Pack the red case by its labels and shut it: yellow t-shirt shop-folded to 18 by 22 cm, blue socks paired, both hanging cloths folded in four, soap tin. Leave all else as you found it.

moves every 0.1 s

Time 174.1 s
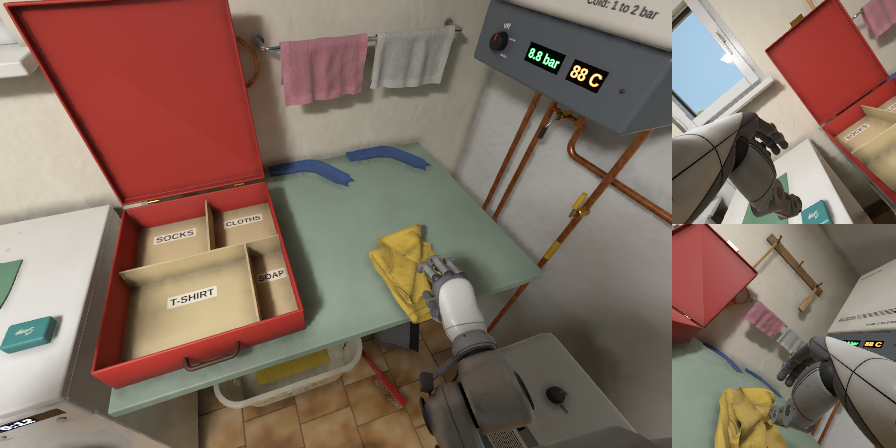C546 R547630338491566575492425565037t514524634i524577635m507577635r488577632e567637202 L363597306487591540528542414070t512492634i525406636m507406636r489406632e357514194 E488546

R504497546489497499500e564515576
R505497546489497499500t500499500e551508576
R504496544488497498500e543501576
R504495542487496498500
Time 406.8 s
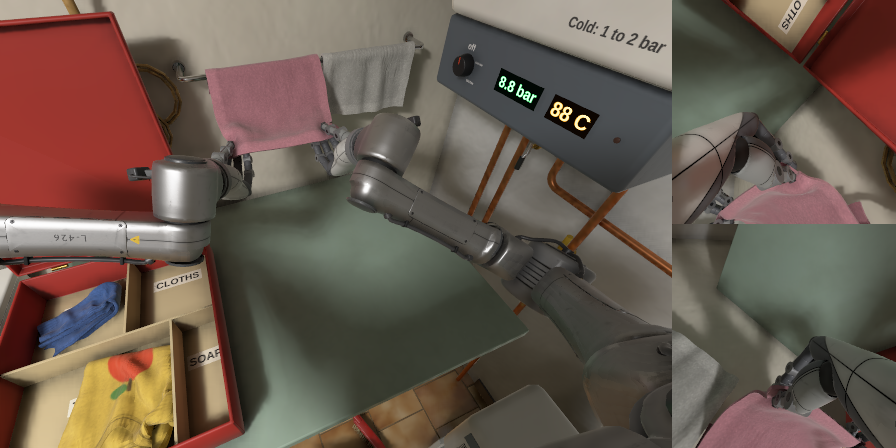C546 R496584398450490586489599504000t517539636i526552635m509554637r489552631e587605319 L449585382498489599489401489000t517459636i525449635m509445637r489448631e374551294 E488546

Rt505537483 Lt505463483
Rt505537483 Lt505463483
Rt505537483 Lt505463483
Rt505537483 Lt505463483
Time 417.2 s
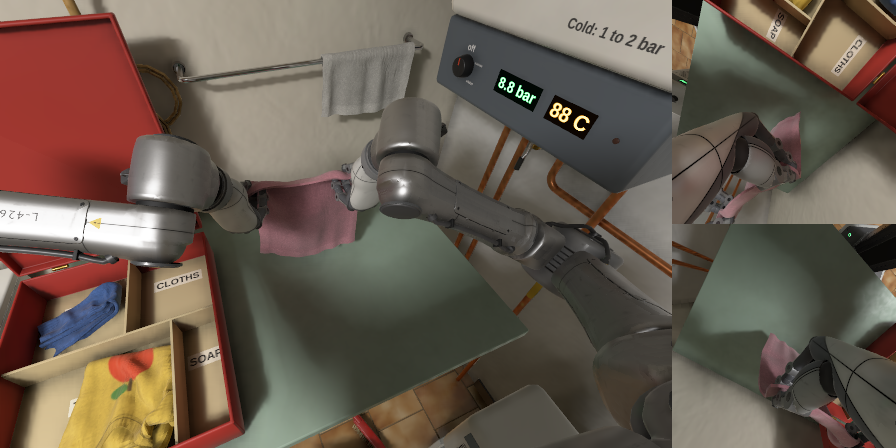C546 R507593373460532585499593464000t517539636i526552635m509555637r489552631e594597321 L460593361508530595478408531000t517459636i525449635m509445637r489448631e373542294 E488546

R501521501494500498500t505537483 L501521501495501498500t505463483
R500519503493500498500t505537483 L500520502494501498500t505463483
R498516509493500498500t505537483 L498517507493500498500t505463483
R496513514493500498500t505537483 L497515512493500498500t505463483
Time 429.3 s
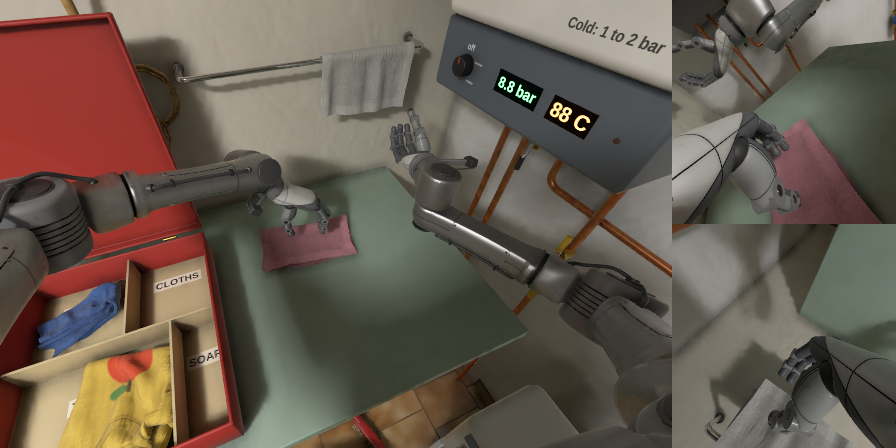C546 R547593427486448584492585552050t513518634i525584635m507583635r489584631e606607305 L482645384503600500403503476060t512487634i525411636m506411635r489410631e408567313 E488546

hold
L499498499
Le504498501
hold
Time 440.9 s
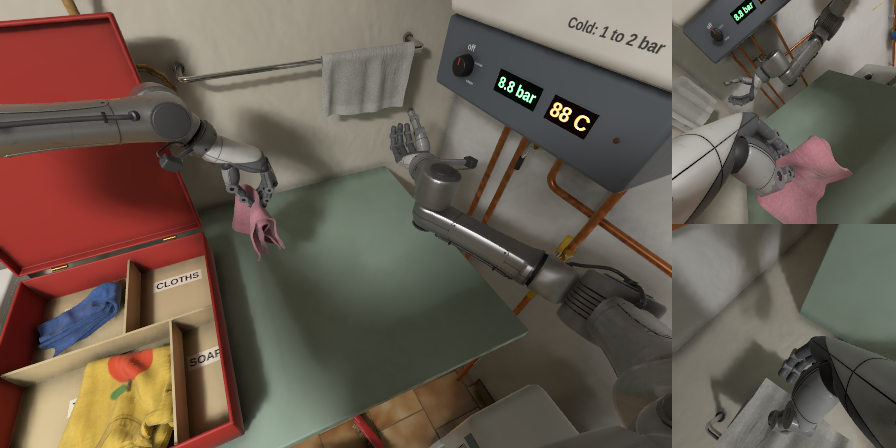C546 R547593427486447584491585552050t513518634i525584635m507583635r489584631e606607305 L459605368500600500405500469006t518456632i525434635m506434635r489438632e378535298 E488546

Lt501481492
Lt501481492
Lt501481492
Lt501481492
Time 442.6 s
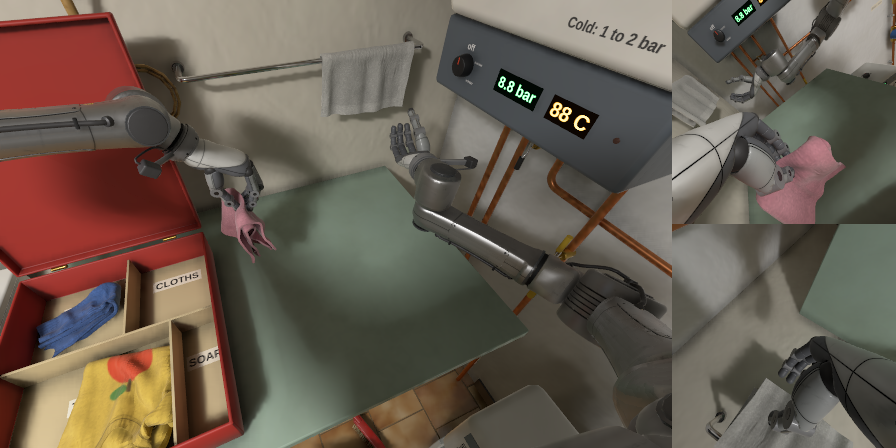C546 R547593427486447584491585552050t513518634i525584635m507583635r489584631e606607305 L450605364500600500406500467006t518456632i525434635m506434635r489438632e371535291 E488546

L463497481500499500500t501481492e480496476
L464498482500498501500t501481492
L465498482t502481492
L464499482499498500500t502481492
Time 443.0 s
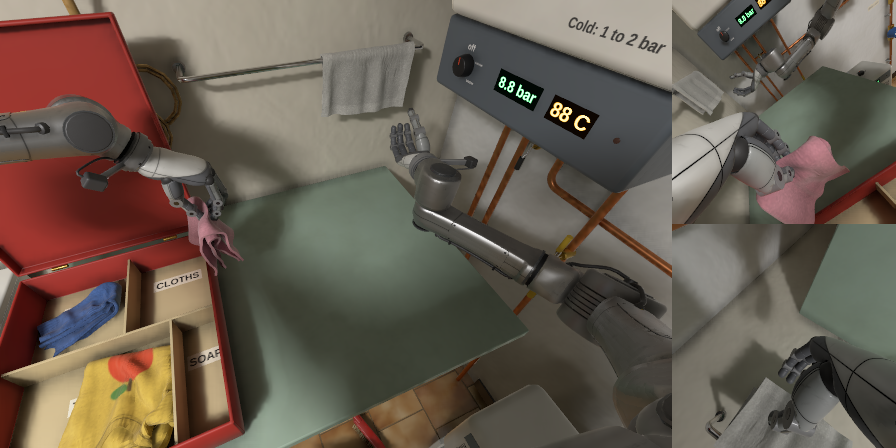C546 R547593427486447584491585552050t513518634i525584635m507583635r489584631e606607305 L435604357500600501406500465006t518456632i525434635m506434635r489438632e362533279 E488546

L463499482t502481492
L463499482500498500500t502481492
L464499482t502481492e488497476
L465499482499499501500t502481492e490496478
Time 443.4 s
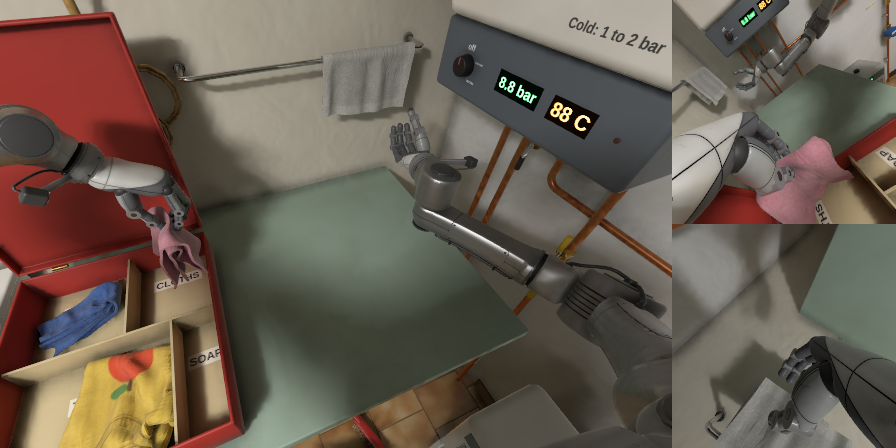C546 R547593427486447584491585552050t513518634i525584635m507583635r489584631e606607305 L419604350500600501407501462006t518456632i525434635m506434635r489438632e355532267 E488546

L464500483t502481492e491497478
L464501483499500502500t502481492
L464503483499500503500t502481492
L465503483t502481492
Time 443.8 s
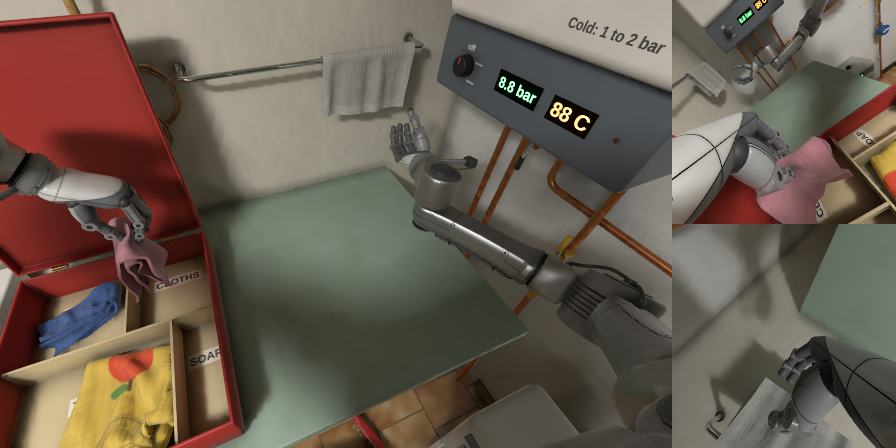C546 R547593427486447584491585552050t513518634i525584635m507583635r489584631e606607305 L403605343498600500408498462006t518456632i525434635m506434635r489438632e351531257 E488546

L465504483498500502500t502481492i498515495
L465505483498500503500t502481492
L466508484498500503500t502481492r500502500
L467512485498500504500t502480492e498500491
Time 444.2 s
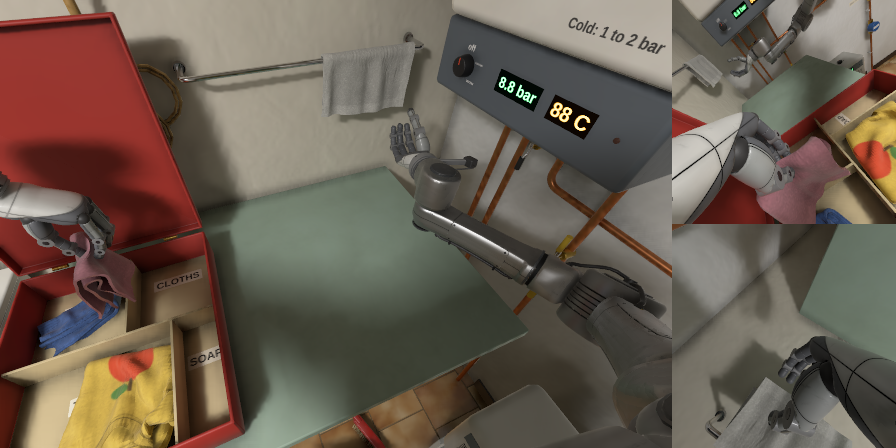C546 R547593427486447584491585552050t513518634i525584635m507583635r489584631e606607305 L387608336495600498408494462006t518456633i525434635m506434635r489438632e349531249 E488546

R501499499 L471517487498500506500t502480492m500508497e499501496
L478523489498500507500t502480492e499506501
L484523492498500506500t502480492e500506505
L489520494498500504500t502480491i498515494
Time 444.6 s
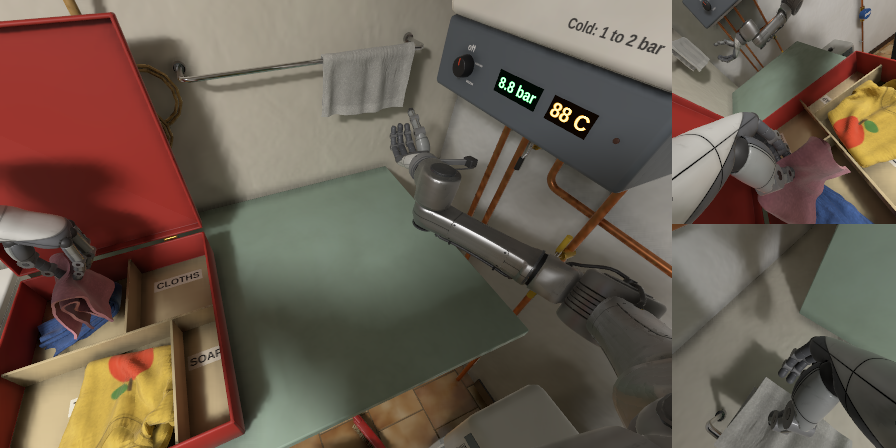C546 R547593427486447584491585552050t513518634i525584635m507583635r489584631e606607305 L376617332487599495408486462006t518456633i525435636m506435635r489439632e348532247 E488546

L499514499498500504500t502480491r500502499
L511509503498500505500t502479491
L518506506499500505500t502479491i498515495m500508497
L519506507499500505500t502479491
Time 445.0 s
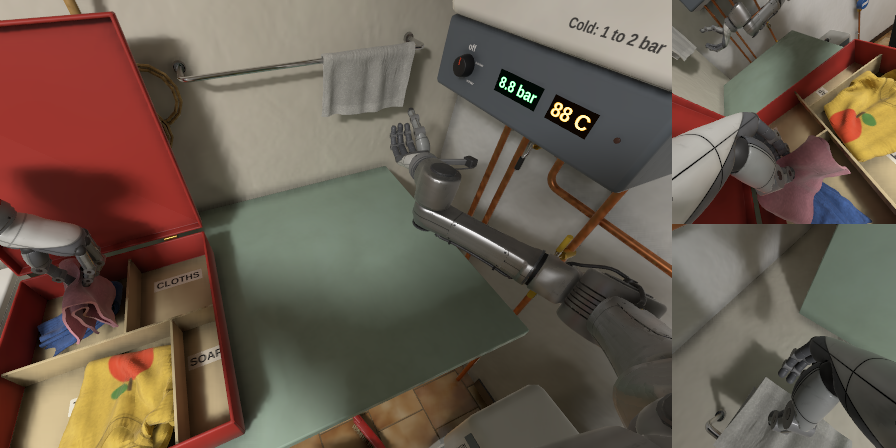C546 R547592427486447584491585552050t513518634i525584635m507583635r489584631e606607305 L379622333480598492410479463006t517456633i525435635m506435635r489439632e349534251 E488546

L518507507498500504500t502479491
L518508506498500504500t502479491
L517508506499500504500t502479491m499508497
L517508507t502478491
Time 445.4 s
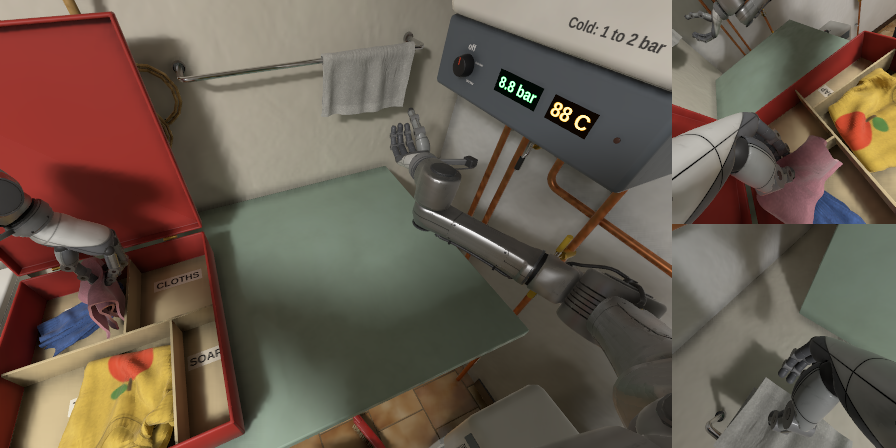C546 R547593427486447584491585552050t513518634i525584635m507583635r489584631e606607305 L386626336474596489411472463006t517457633i525435635m506435635r489440631e351536258 E488546

L516509506500500501500t502478491
L516510506500500501500t502478491
L516510506500500502500t502478490i498515494r500502500
L516511506t502478490
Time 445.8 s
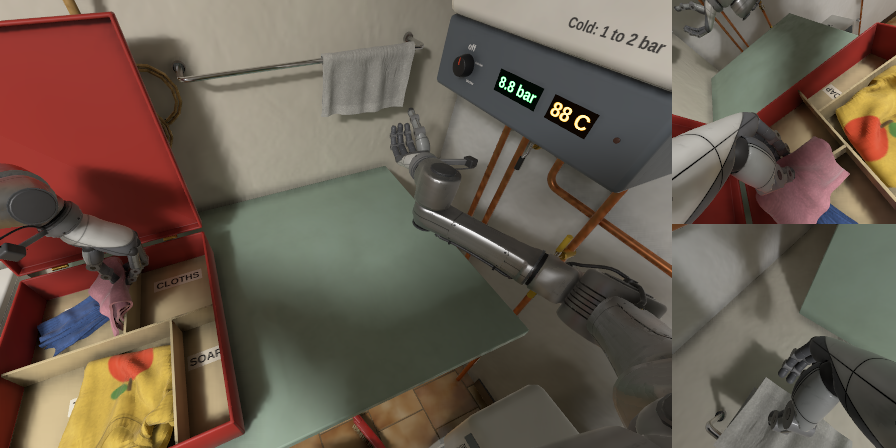C546 R547593427486447584491585552050t513518634i525584635m507583635r489584631e606607305 L392630339472595489412470464006t517457633i525435636m506435636r489440631e353539263 E488546

L515511506500500500500t502478490
L514511505501500498500t502478490m500508496e505508512
L514511504502500496500t502478490e504507509
L513511504502500495500t502478491
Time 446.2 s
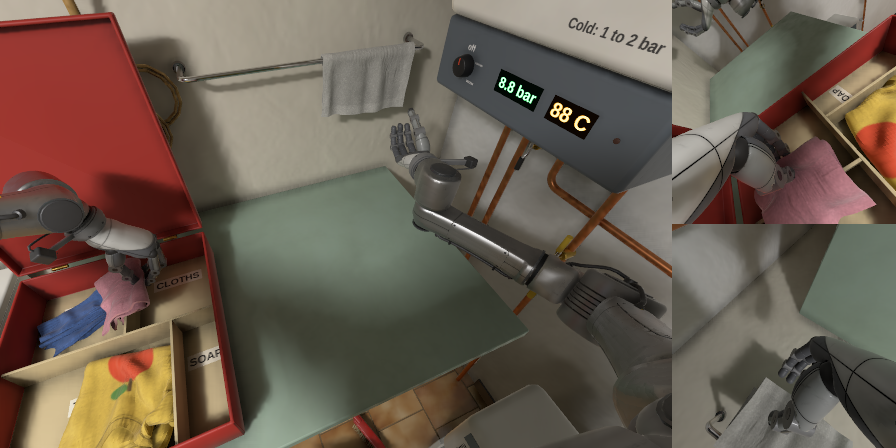C546 R547593427486447584491585552050t513518634i525584635m507583635r489584631e606607305 L398636342475596489411473463005t517457633i525435635m506435636r489440632e355543268 E488546

L513512505502500496500t502478491
L513512505502500496500t502478491
L513512505503500495500t502478491
L513512505503500495500t502478491
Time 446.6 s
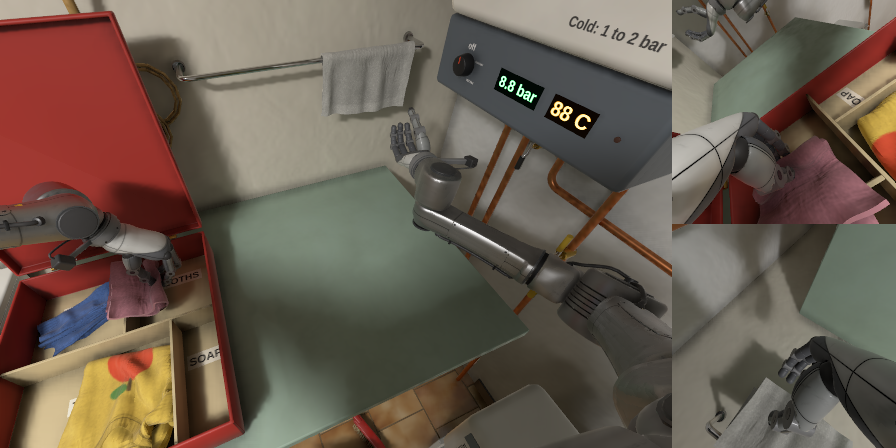C546 R547592427486447584491585552050t513518634i525584635m507583635r489584631e606607305 L404641344481598492410480463005t517457633i525435635m506435636r489440632e356547270 E488546

L513512504503500494500t502478491
L513511504503500493500t502478491
L513511504503500493500t502478490
L512510504503500494500t502479490
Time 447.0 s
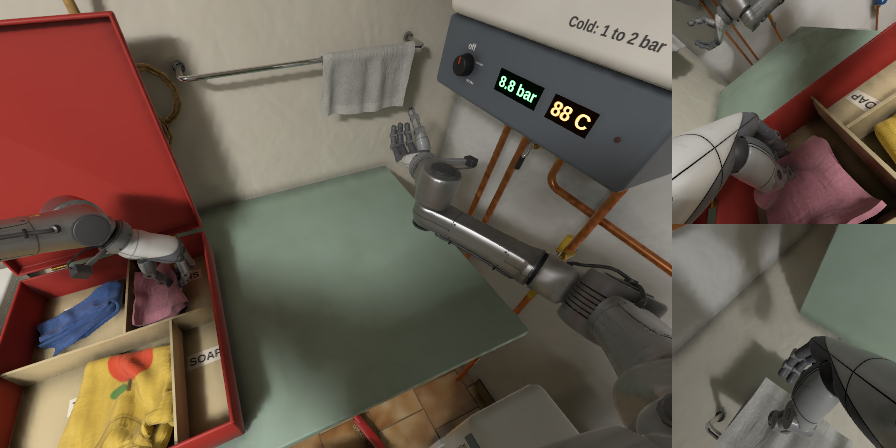C546 R547592427486447584491585552050t513518634i525584635m507583635r489584631e606607305 L410646347490599496408489462005t518456633i525435636m506435636r489440632e357553272 E488546

L510509504503500495500t502479490
L508507503502500496500t502479491
L505504501501500497500t502479491
Lt502479491
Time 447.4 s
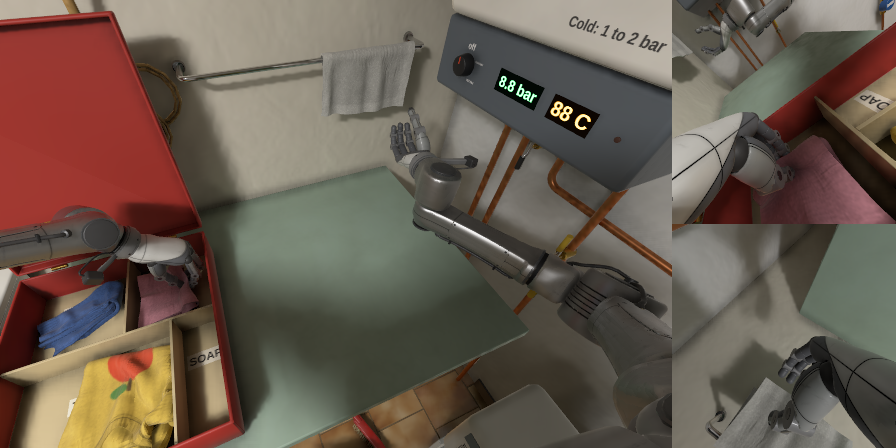C546 R547592427486447584491585552050t513518634i525584635m507583635r489584631e606607305 L413650348496600498408496462005t518456633i525435636m506435636r489440632e357557273 E488546

Lt502479491
Lt502479491
Lt502479491
Lt502479491
L501500499t502479491
L502500500t502479491
Lt502479491
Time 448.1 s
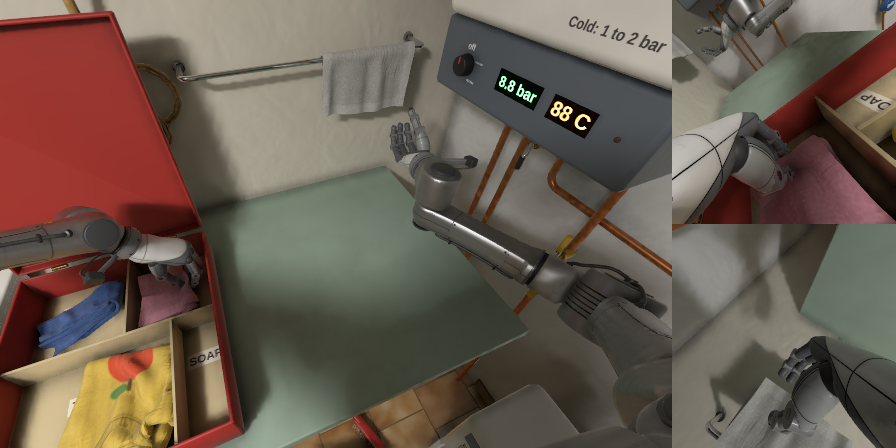C546 R547592427486447584491585552050t513518634i525584635m507583635r489584631e606607305 L414650349497600498408496462005t518456633i525435636m506435636r489440632e357557273 E488546

Lt502479491
L501499499t502479491
Lt502479491
L501499499501500499500t502480492
L500500499501500498500t501487495i498512496m500506497r500499499
L500501498501499497500t499499500i499505499m500502499r500496499
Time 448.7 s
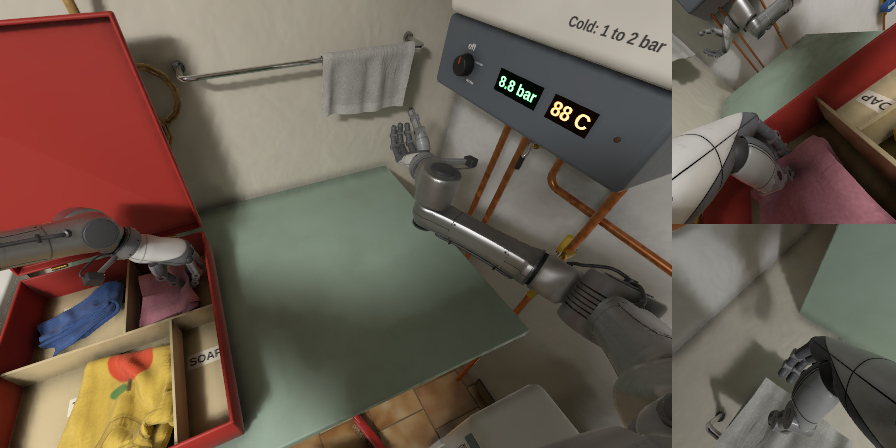C546 R547592427486447584491585552050t513518634i525584635m507583635r489584631e606607305 L414650349498600499408498462006t518456633i525434636m506435636r489440632e357558272 E488546

L499501498t498511502i500497500m500496500r500491499
L499500498501500499500t498514501i500495499m500494499r500490500
L499499499t498514500i500494499m501494499r500492500
Lt499507501i500500499m501501500r500500501
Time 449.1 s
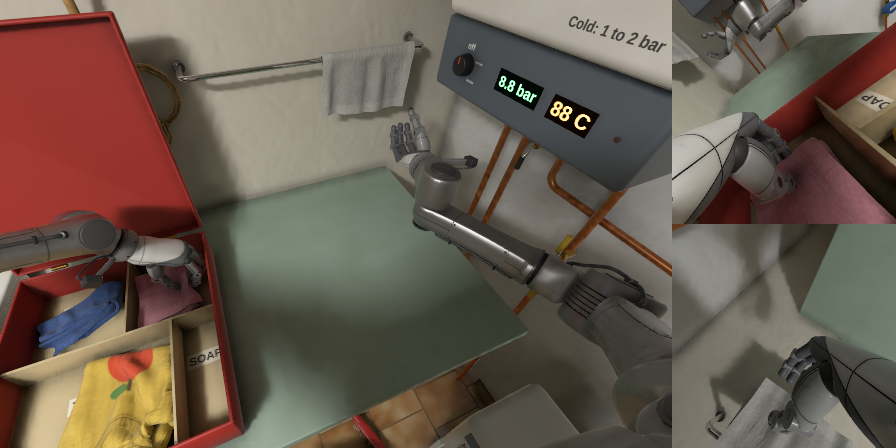C546 R547592427486447584491585552050t513518634i525584635m507583635r489584631e606607305 L414650349500600500408500462024t515469634i525429635m507429635r489429631e357558271 E488546

L499497499t499507500i500499500m500500501r500499500
L499496498t499508500i500497500m500497500r500496500
L500495498t499509500i500495501m500495500r500494500
L500493499t499505500i500498500m500497500r500497500
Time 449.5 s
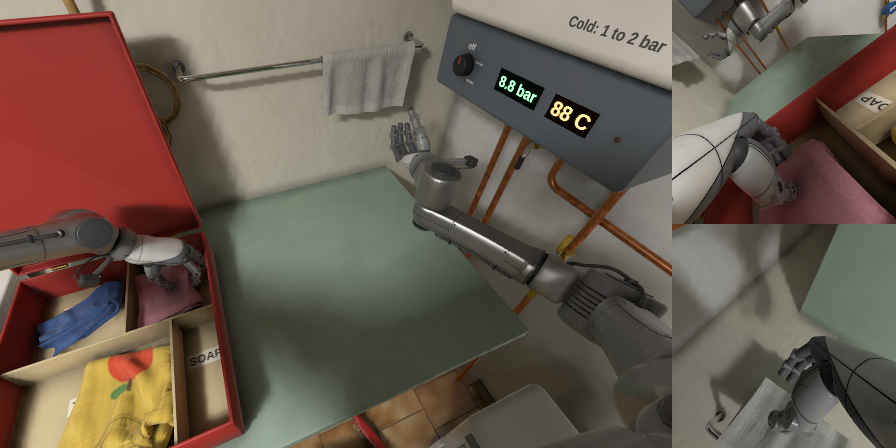C546 R547592427486447584491585552050t513518634i525584635m507583635r489584631e606607305 L413649348500600500408500462035t514477634i525426635m507426635r489426631e356558271 E488546

L500485499i500496500m500496500r500496500e500492501
L500476499t500499500e498487498
L501471499501500499500i500495500m500495500r500496500e497486496
L501471498501499498500m500497500e497486496
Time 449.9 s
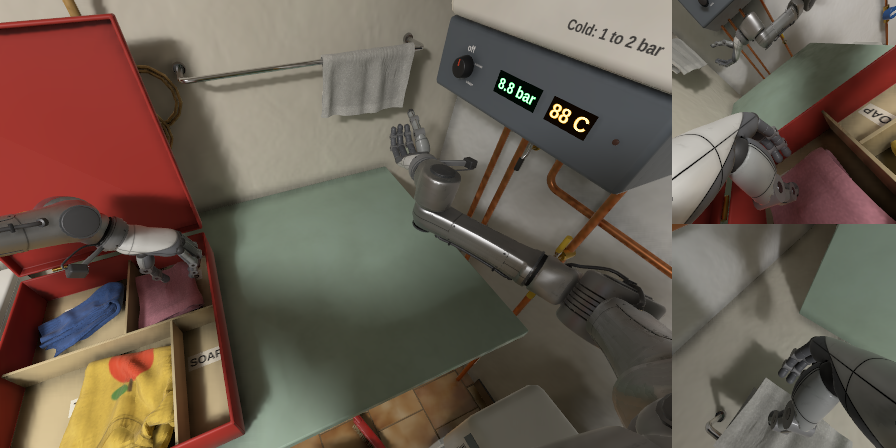C546 R547593427486447584491585552050t513518634i525584635m507583635r489584631e606608305 L413640348501600501408501461039t514477634i525422635m507422635r489422631e355553269 E488546

L503472499501499497500
L505472499501498497500
L506472500501498497500
L507472500501498496500t500502500i500498500m500498500r500498500
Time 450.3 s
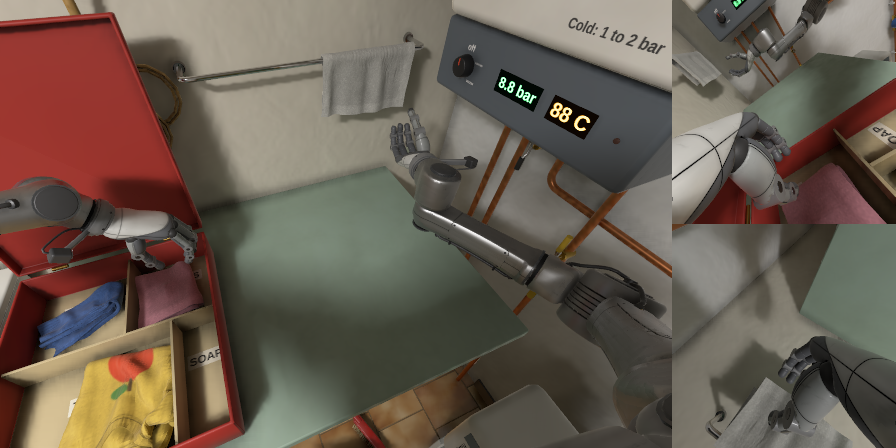C546 R547593427486447584491585552050t513518634i525584635m507583635r489584631e606607305 L415628349505600503409506459040t514477634i525421635m507421635r489421631e353547266 E488546

L509474500502496495500
L511475500503493493500r500498500
L513478500504492493500t500501500
L513481501504493494500e499493497
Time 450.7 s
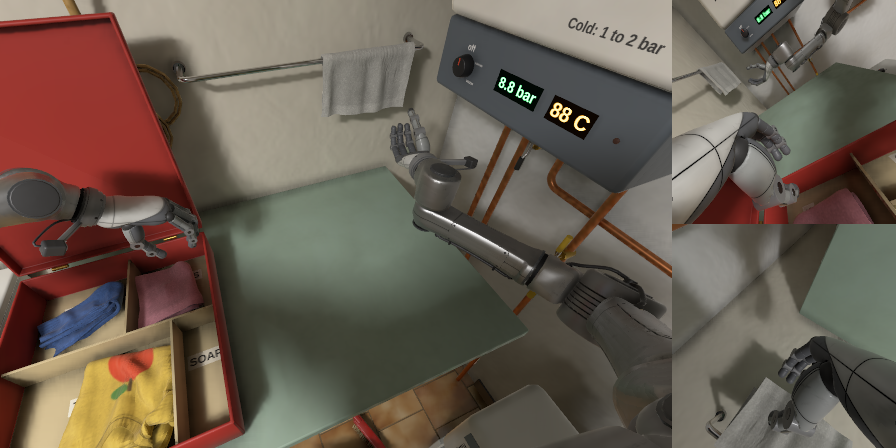C546 R547593427486447584491585552050t513518634i525584635m507583635r489584631e606607305 L420618349514599508414516451043t514479634i525419635m507419635r488419631e352544262 E488546

L512485501503495495500e500493499
L509490500502497496500
L505495499501498498500
L502497499
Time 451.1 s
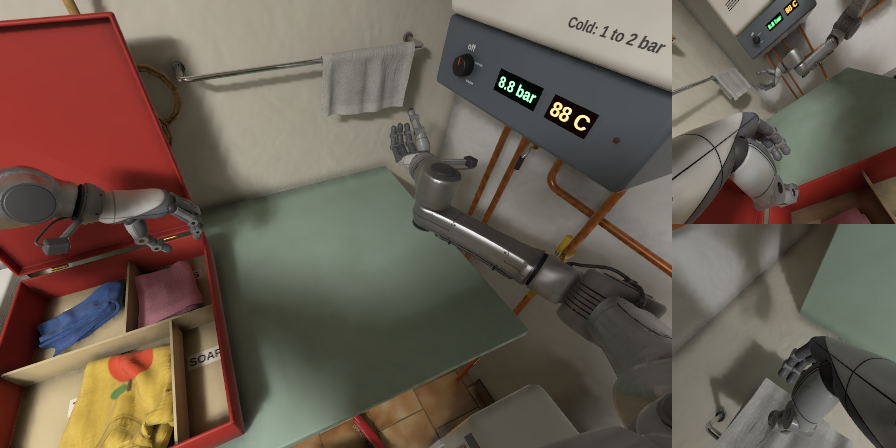C546 R547593427486447584491585552050t513518634i525584635m507583635r489584631e606607305 L424614350518598511418521447043t514479634i525419635m507419635r488419631e351541261 E488546

hold
hold
L509500505502503504500t500503500i500498500m500498500r500498500
L519499511505506508500i500497500m500497500r500497500
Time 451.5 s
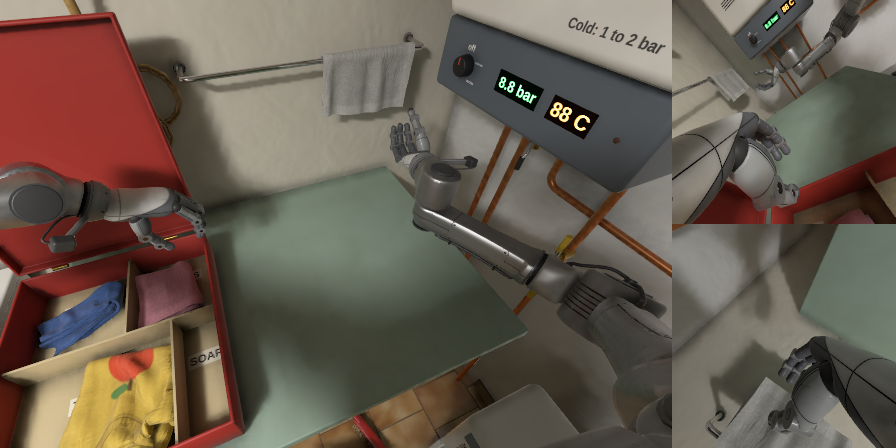C546 R547592427486447584491585552050t513518634i525584635m507583635r489584631e606607306 L426614352514598513415519450045t514480634i525418635m507418635r488418631e352541263 E488546

L523498514506507509500
L523498513506507509500t500502500
L522498512506508510500t500501500
L522498512506508511500
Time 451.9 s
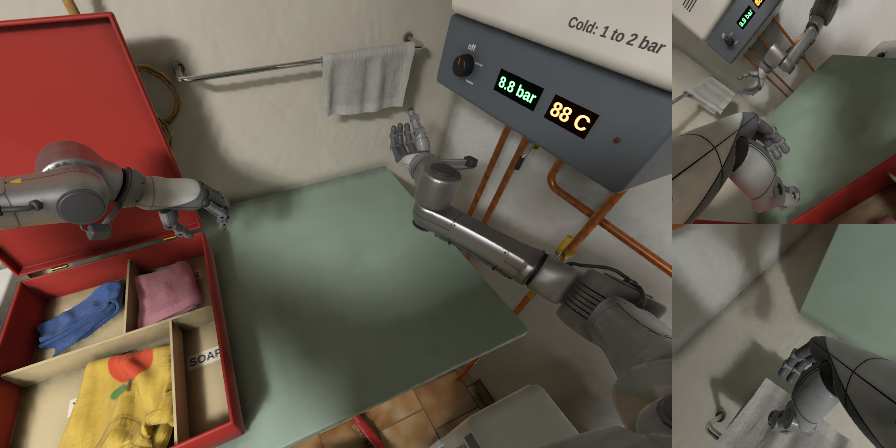C546 R547593427486447584491585552050t513518634i525584635m507583635r489584631e606607305 L435614358502598520408510462049t513482634i525416635m507416635r488416631e357541272 E488546

L521498512507508511500
L521498512507508511500e516500525
L521498512507508511500e517499525
L521497512507509511500e518498524
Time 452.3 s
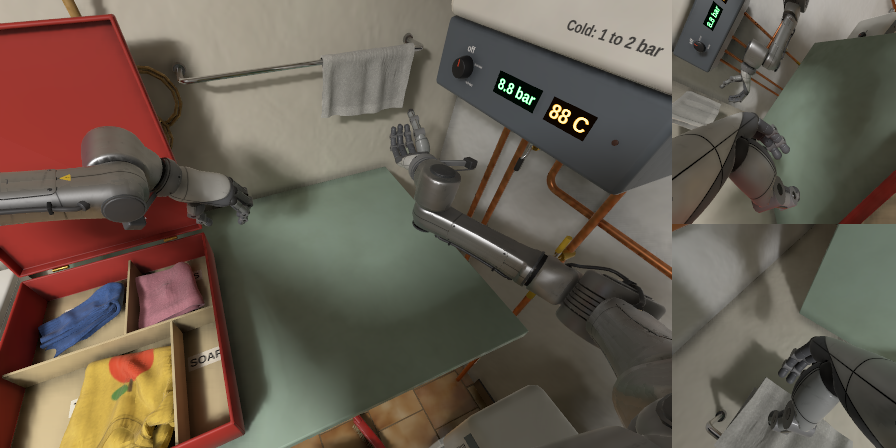C546 R547593427486447584491585552050t513518634i525584635m507583635r489584631e606608305 L443614364489595530404497474049t513482634i525416635m507416635r488416631e363541283 E488546

L520498511507509511500
L520497511508509512500
L520496511508509512500
L519498510508509512500
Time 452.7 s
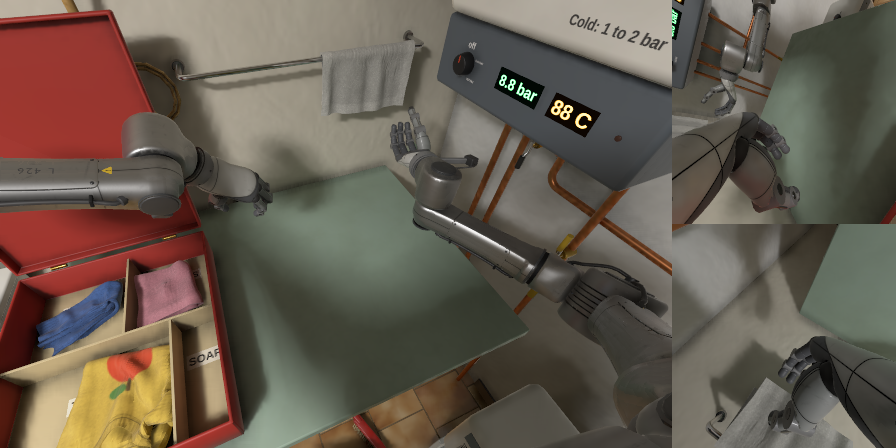C546 R547592427486447584491585552050t513518634i525584635m507583635r489584631e606607305 L451611370478588543403482486049t513482634i525416635m507416635r488416631e371539292 E488546

L518497510508509513500
L518497510508509513500
L518497510508509513500
L518498510508509513500
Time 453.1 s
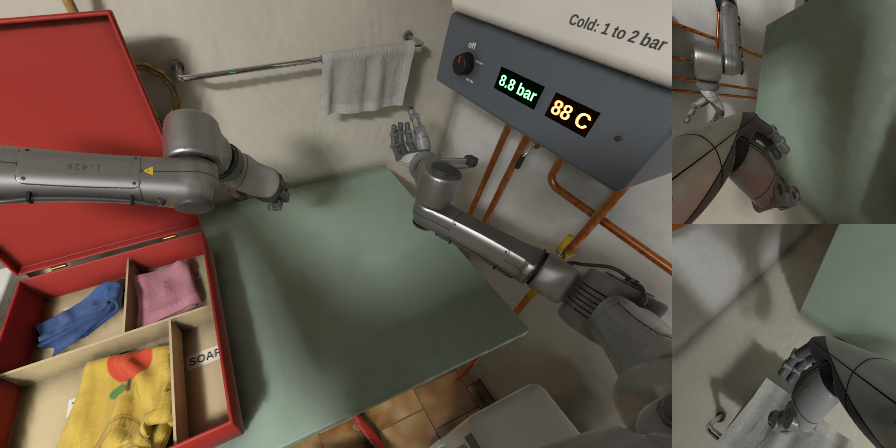C546 R547592427486447584491585552050t513518634i525584635m507583635r489584631e606607305 L459610375469577556407465496049t513482634i525416635m507416635r488416631e380539300 E488546

L517498510509509513500
L516498509509509513500
L516497509509509513500
L516497509509508513500
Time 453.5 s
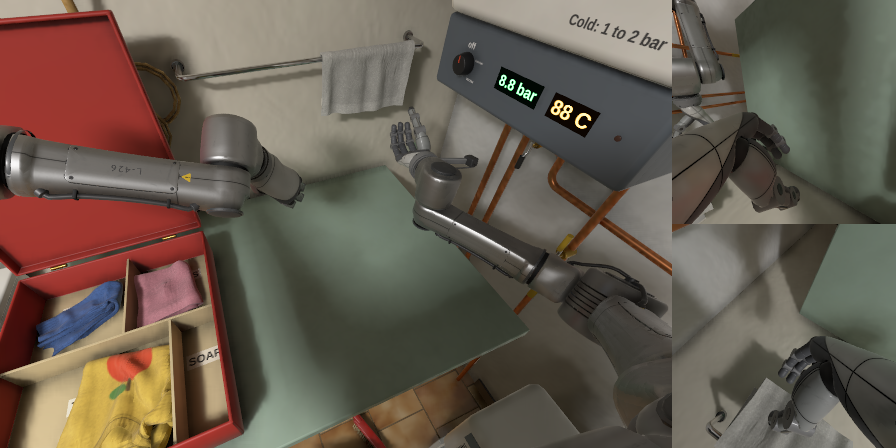C546 R547592427486447584491585552050t513518634i525584635m507583635r489584631e606607305 L466609381463561570415447502049t513482634i525416635m507416635r488416631e389538306 E488546

L516497509509508514500
L515497509509509514500
L515496510510509513500
L514497509510508513500
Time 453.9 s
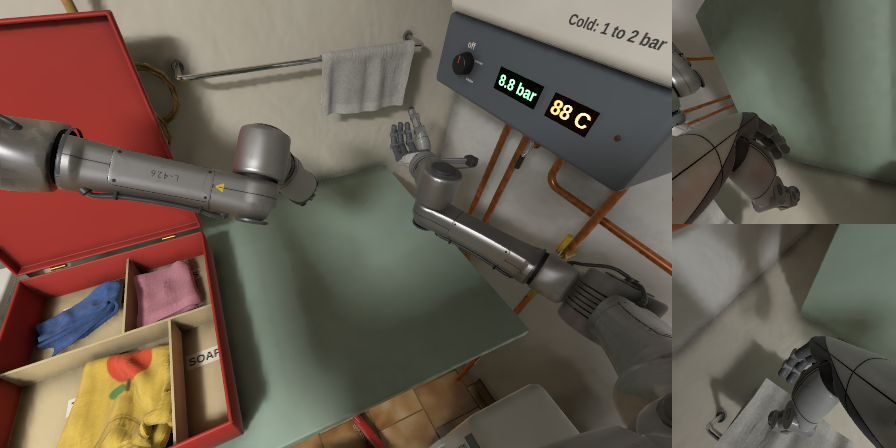C546 R547592427486447584491585552050t513518634i525584635m507583635r489584631e606607305 L473607386462543582428431503049t513482634i525416635m507416635r488416631e399538312 E488546

L514496509510508513500
L514495509510508513500e524497510
L514495509510507513500
L513495509510507513500
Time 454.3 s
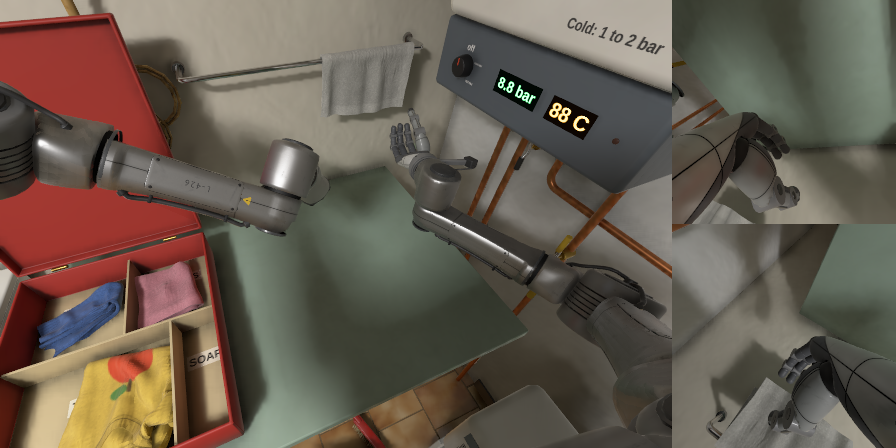C546 R547593427486447584491585552050t513518634i525584635m507583635r489584631e606607305 L479606391465523591443418499049t513482634i525416635m507416635r488416631e409537316 E488546

L513496509510507513500
L512495510510507513500
L512495509510507512500
L512494509511507512500
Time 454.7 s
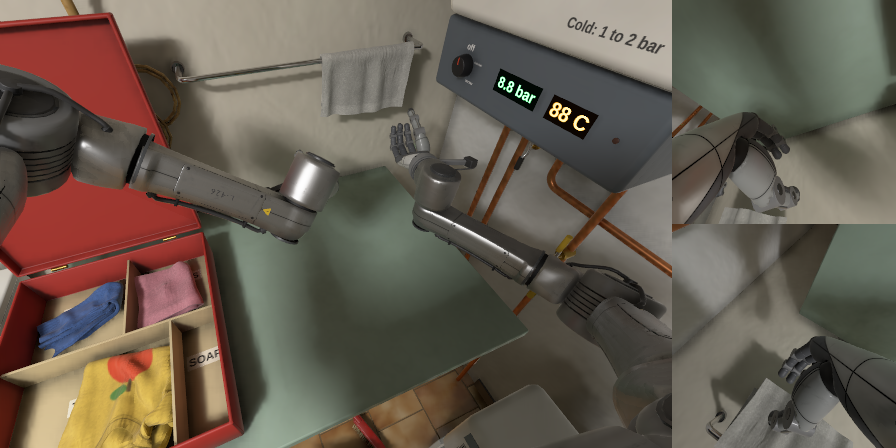C546 R547593427486447584491585552050t513518634i525584635m507583635r489584631e605607305 L485603396472503596459409491049t513482634i525416635m507416635r488416631e418538318 E488546

L512493509511506512500
L511493510511506512500
L511494510510506511500
L511493509510505511500
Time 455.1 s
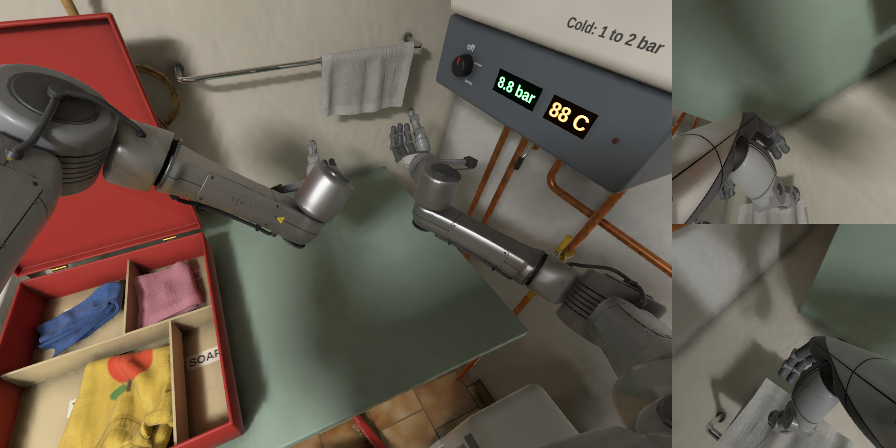C546 R547593427486447584491585552050t513518634i525584635m507583635r489584631e605607305 L491599401482484597474406479049t513482634i525416635m507416635r488416631e425539320 E488546

L511492509511505510500
L511493509511505510500
L510493509510505510500
L510492509510505509500
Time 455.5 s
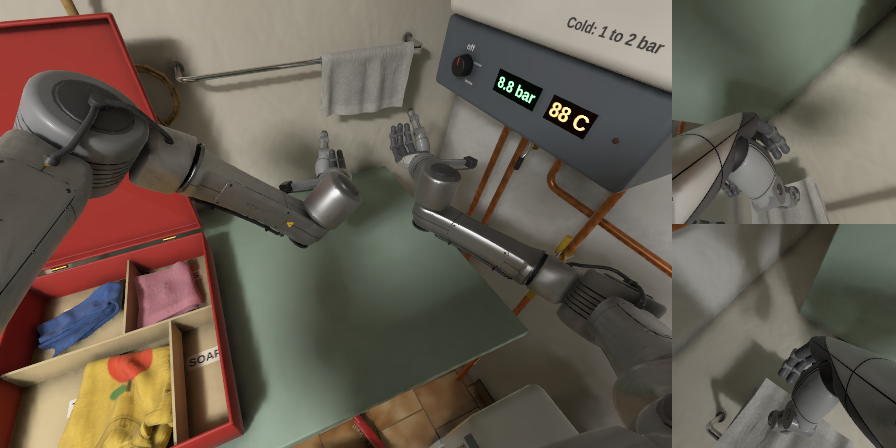C546 R546593427486447584491585552050t513518634i525584635m507583635r489584631e605607305 L496596405493466594486407466049t513482634i525416635m507416635r488416631e432541321 E488546

L510491509510504509500
L509491510510504509500
L510491509510504508500
L508491508509503507500e507516500
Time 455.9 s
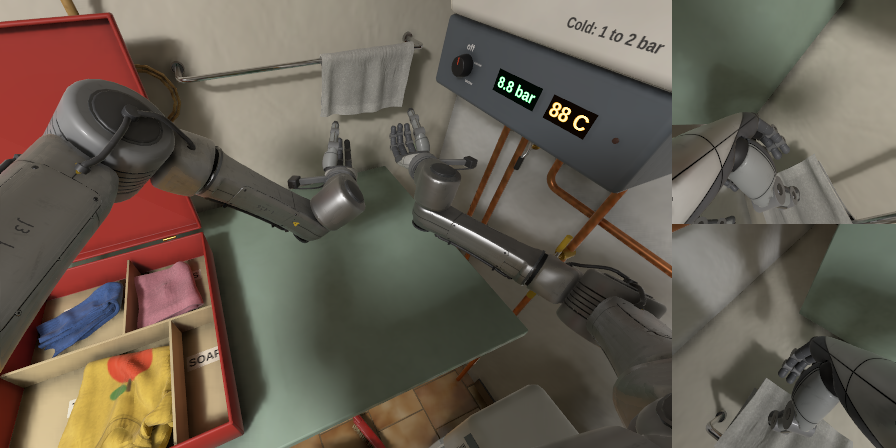C546 R546593427486447584491585552050t513518634i525584635m507583635r489584631e605607305 L502592410503452588495412452049t513482634i525416635m507416635r488416631e438543321 E488546

L504494504505502504500e502514501
L500498501e501506500
Le501503500
hold
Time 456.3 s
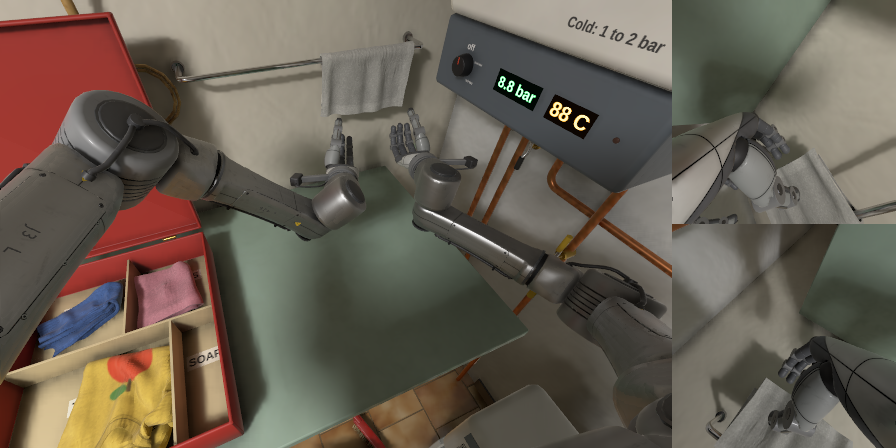C546 R546593427486447584491585552050t513518634i525584635m507583635r489584631e605607305 L502591411505450586497413450049t513482634i525416635m507416635r488416631e439546321 E488546

R499498500t500499500i500501500m500502500r500502500 L499498499t500502500i500498500m500498500r500498500
R497498506t499495500i500505500m500505500r500505500 L497496506t499505500i500495500m500495500r500494500
R495497512t499492500i500508500m500508500r500508500 L496494514t499508500i500492500m500492500r500491500
R494497515 L495494517t498510500i500490500m500490500r500490500
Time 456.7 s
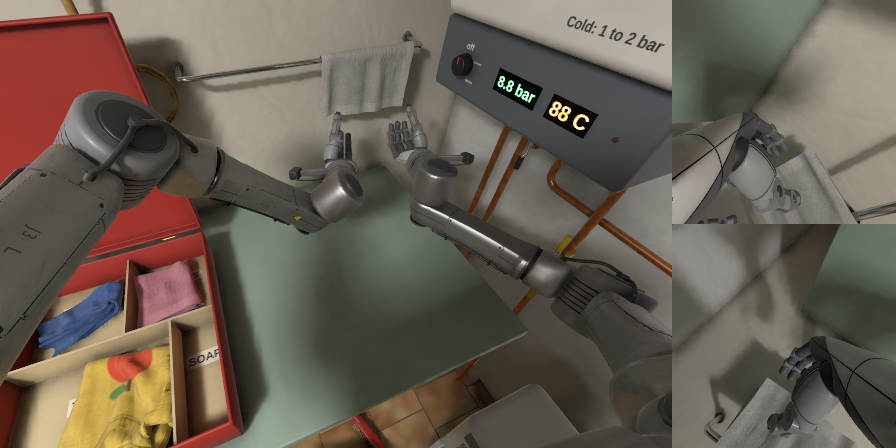C546 R545592431486447584491585552061t512512634i525590635m507589635r488590631e603607307 L502589415505450586497413450061t512488634i525410635m507410635r488409632e439546322 E488546

R494497516 L495494517t498511500i500489500m500489500r500489500
R495496515 L496493516i500492500m500492500
R494496515 L496493516t499505500
R494497515 L494495516
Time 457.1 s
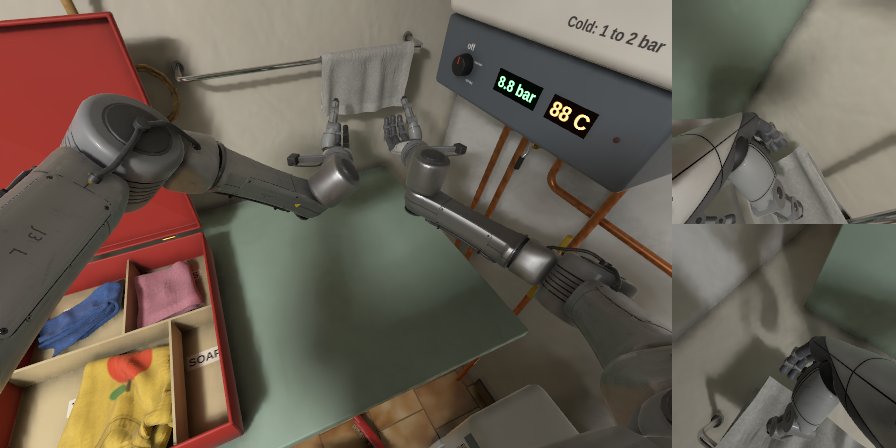C546 R543591438486447584491585552066t512510634i525592635m507592635r488592631e598605312 L500587423505450586497413450080t511497634i525401635m507401635r488400632e440547321 E488546

R492498515 L492498517
R491499516 L491499517
R492498516 L490499517
R492498515 L490498517
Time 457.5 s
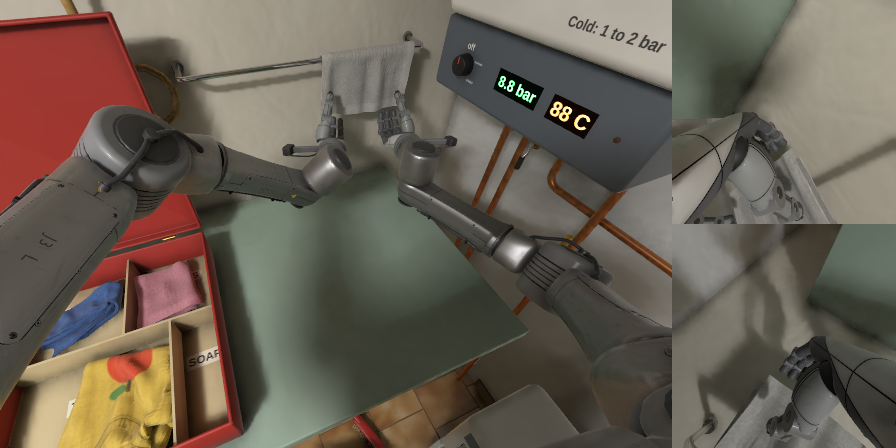C546 R540591446486447584491585552066t512510634i525592635m507592635r488592631e592604317 L497587431505450586497413450081t511498634i525401635m507401635r488400632e441550321 E488546

R493497514 L492497515
R495495508 L495495508
R498490501 L498491501e505497501
R500488498 L499488498
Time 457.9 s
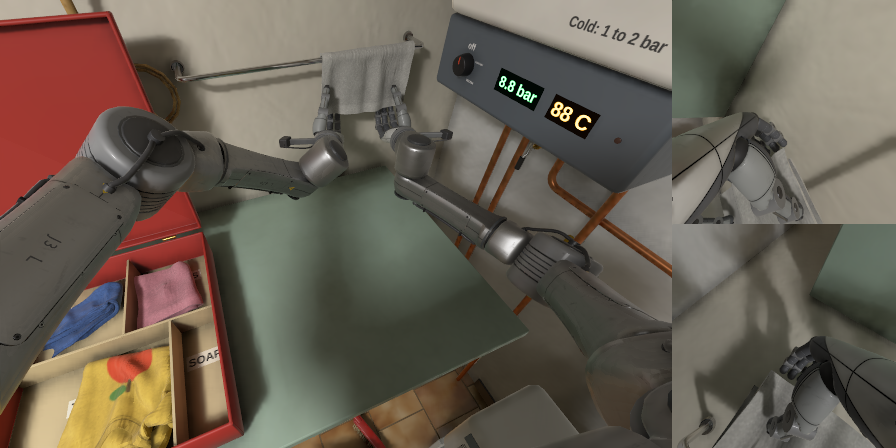C546 R539589449486447584491585552066t512510634i525592635m507592635r488592631e589602319 L495585435505450586497413450081t511498634i525401635m507401635r488400632e442551321 E488546

R500487498 L500488497
R499488498 L499489498
R499489498 L498490498
R500492497 L499493495
